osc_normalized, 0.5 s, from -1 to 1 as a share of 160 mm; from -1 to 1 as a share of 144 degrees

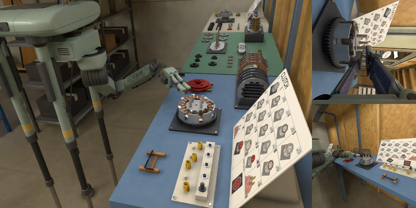R 625 58 113, 70 -70 -14, 10 -10 99, 8. Base. Camera 834 -919 605, -29 82 -49, 95 29 -8

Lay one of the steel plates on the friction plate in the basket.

[0.046, -0.046, -0.104, 0.000, 0.000, 0.000, 0.85, 0.000, 0.000, 0.000]
